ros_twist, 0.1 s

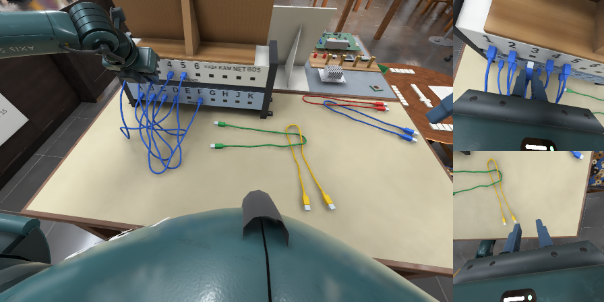R 379 -299 262, 17 3 -98, 18 -98 0, 31. L 566 288 160, 60 0 -80, 1 -100 0, 13. Base. Head 8 52. Camera 104 11 464, 61 9 -79, 14 -99 0

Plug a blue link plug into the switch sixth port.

right_twist: {linear: {x: 0.000, y: 0.000, z: 0.000}, angular: {x: 0.00, y: 0.00, z: 0.00}}
right_gripper: {position: 0.031}
left_twist: {linear: {x: 0.034, y: -0.004, z: 0.000}, angular: {x: -0.03, y: 0.17, z: 0.00}}
left_gripper: {position: 0.000}
cmd_vel: {linear: {x: 0.000, y: 0.000}, angular: {z: 0.00}}
head: {pan: 0.00, tilt: 0.00}
